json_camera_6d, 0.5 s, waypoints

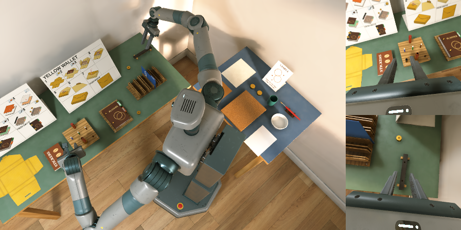R -193 -486 1881, -35 59 72, -62 -73 29, 40. L -552 178 1472, -36 -21 91, 85 -48 23, 44. Base. Camera 1628, 3 -39 -92
{"right": {"position": [-0.193, -0.486, 1.881], "rotation": [-0.698, 0.348, -0.625, -0.623, -0.725, 0.293], "gripper": 0.040}, "left": {"position": [-0.552, 0.178, 1.472], "rotation": [-0.389, -0.852, -0.349, 0.847, -0.480, 0.228], "gripper": 0.044}, "base": [0.000, 0.000, 0.000]}

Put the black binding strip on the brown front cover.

{"right": {"position": [-0.216, -0.451, 1.924], "rotation": [-0.696, 0.350, -0.628, -0.624, -0.726, 0.288], "gripper": 0.040}, "left": {"position": [-0.552, 0.178, 1.472], "rotation": [-0.390, -0.853, -0.348, 0.847, -0.480, 0.229], "gripper": 0.044}, "base": [0.000, 0.000, 0.000]}
